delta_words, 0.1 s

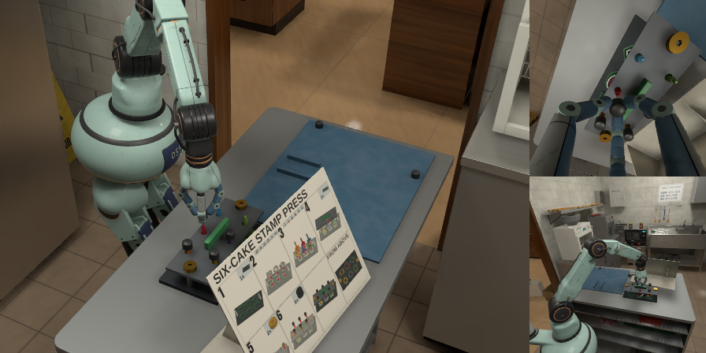R -126 1083 1269, 1 100 -1, 90 -1 -43, 20, tips 0 -18 146, 16 9 146, -16 8 145. Base. Camera 1211, 1 61 79, 100 -2 0

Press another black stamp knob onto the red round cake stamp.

R down 10 away 1 cw 1 tipleft 1 close 15t500502500i497499499m503498499
